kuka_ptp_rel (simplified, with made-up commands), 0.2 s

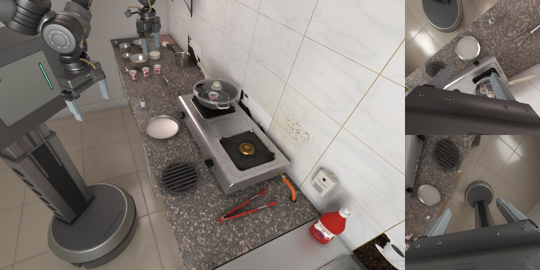R joints 152 -3 -120 108 -34 48 -150, 387 17 462, 1 2 -100, 0 -100 -2, 104. L joints 5 133 10 127 -72 41 133, 319 465 460, 0 1 -100, 5 100 1, 85. Torso joints 824. Camera 862 -353 866, -22 68 -70, 93 36 6

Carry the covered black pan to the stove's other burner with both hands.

R: PTP_REL {A1 -0.71, A2 0.53, A3 0.47, A4 0.17, A5 0.53, A6 -1.63, A7 0.81}
R: GRIP(99.0)
L: PTP_REL {A1 -2.90, A2 -0.16, A3 -3.56, A4 -6.63, A5 -0.72, A6 -3.11, A7 -13.81}
L: GRIP(74.0)
